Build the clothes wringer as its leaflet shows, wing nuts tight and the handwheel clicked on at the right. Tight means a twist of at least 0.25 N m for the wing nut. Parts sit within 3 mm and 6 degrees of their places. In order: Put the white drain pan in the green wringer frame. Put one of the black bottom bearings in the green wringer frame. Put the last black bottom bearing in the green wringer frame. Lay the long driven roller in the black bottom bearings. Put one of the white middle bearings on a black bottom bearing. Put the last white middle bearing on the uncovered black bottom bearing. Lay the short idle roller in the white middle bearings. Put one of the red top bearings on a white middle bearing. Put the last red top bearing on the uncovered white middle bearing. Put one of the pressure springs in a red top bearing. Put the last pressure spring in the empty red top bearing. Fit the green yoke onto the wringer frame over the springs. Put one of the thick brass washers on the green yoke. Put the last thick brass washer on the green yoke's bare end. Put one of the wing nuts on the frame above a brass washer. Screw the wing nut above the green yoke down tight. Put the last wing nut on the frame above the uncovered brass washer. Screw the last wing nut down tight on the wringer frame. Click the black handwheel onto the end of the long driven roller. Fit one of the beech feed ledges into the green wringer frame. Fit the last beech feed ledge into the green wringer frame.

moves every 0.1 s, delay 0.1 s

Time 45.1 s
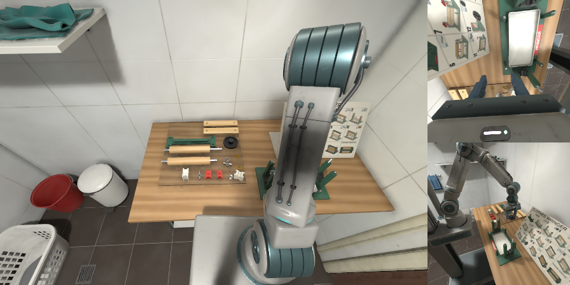C552 R582647371489599500502500400054e542534319

R443508510501500499500
R442509509501500498500
R442509509
R442509510500500499500e470504501
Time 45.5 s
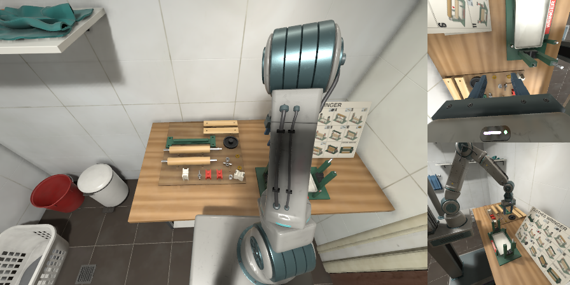C552 R559650375492600500503500400054e532533317

R443509510500500499500
R443509509
R442509509500500499500
R443509509500500499500
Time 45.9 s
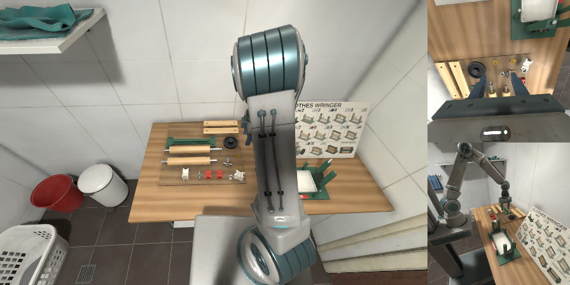C552 R536654379494600500503500400054e520535317

R442510509500500498500
R442509509
R442509509500499499500
R443509509500499499500
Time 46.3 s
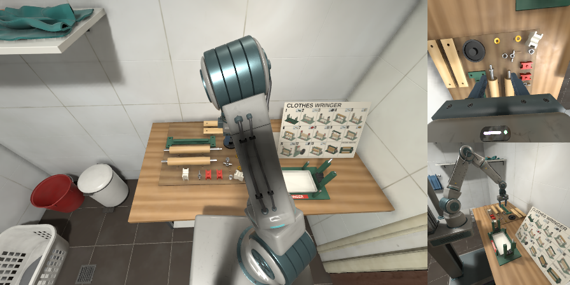C552 R513658382496600500503500400054e508539318

R443509509
R443509509501500499500
R445509509501500498500
R449508508
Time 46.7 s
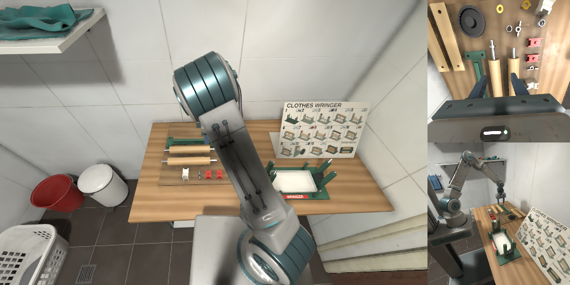C552 R490661386498600500504500400054e496546319

R458508506
R468508505500500500500
R482509503
R492510501
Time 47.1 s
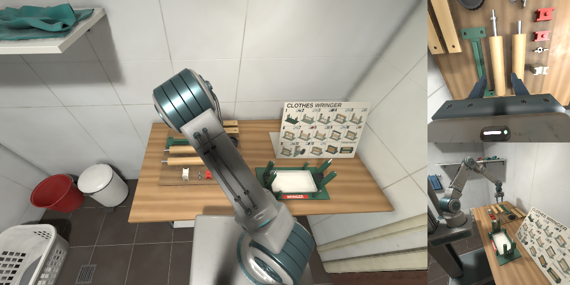C552 R473665389500600500504500400054e487553319

R499507500
hold
hold
hold
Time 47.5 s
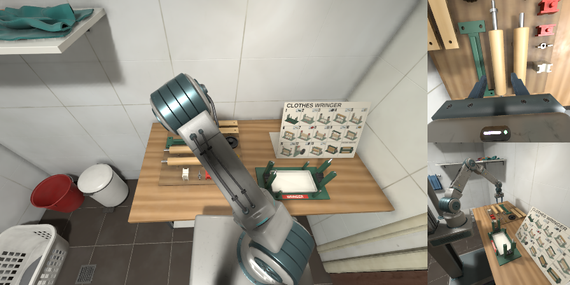C552 R470668389500600500504500400054e485555320

hold
R500510500
R500520500
R500532500
R500536500
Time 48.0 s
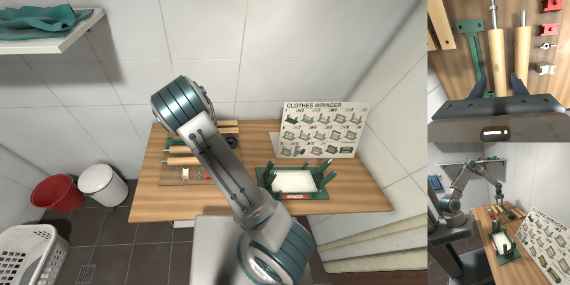C552 R470673389500600500504500400054e485557322

R501536500
R501532501
R500527500
R500524499
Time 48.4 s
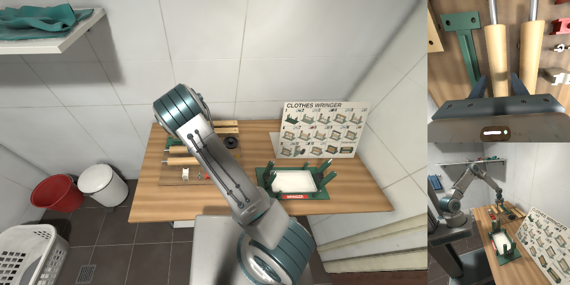C552 R470686389500600500504500400054e482565327

R500519500
R500514500
hold
R500502500
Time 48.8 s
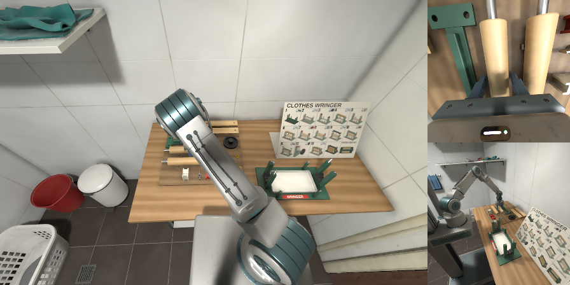C552 R470694389500600500504500400054e481570329

hold
R501500500500500500460
R500499500500500500460
R500499500500500500460
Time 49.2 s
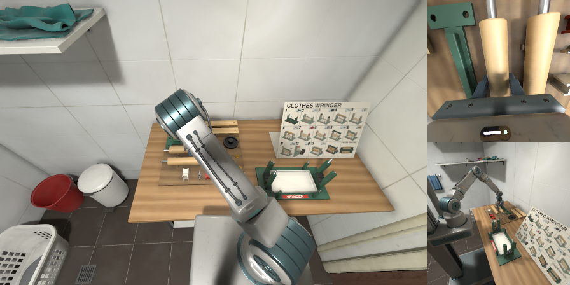C552 R470694389500600500504500400041e481570330

R500499500500500500490
R500499500500500500490
R500499500500500500490
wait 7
R500498500
hold
hold
R501487500
R503476499
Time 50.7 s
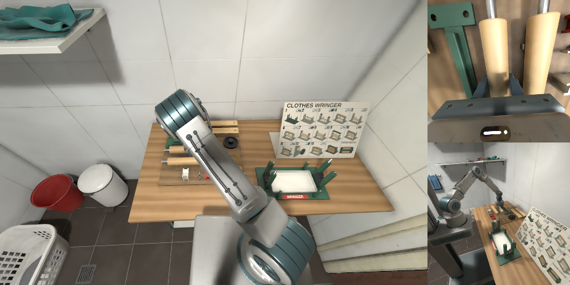C552 R470694389500600500504500400041e481570330

R514466495e507474486
R528464489
R541464486
R548467483
